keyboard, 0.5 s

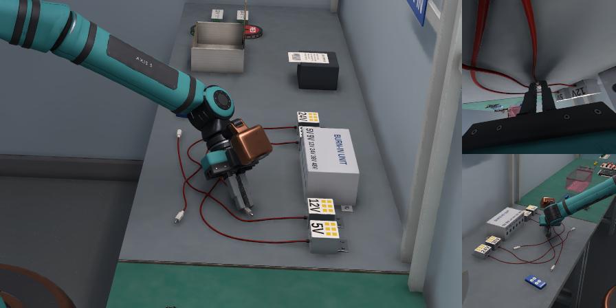R 59 867 1386, 36 67 -64, 87 0 49, 11. Camera 1684, 2 48 88, 100 -3 0

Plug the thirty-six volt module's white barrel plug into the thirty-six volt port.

> d8 r37 w9 i1 q7 x10
